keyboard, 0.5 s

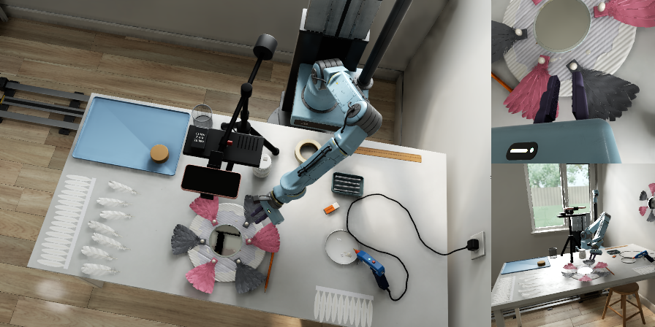R 96 1551 461, -67 64 -38, -50 0 87, 20. Base. Camera 1617, 4 92 40, 100 -4 0

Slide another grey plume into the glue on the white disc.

> a25 f33 s9
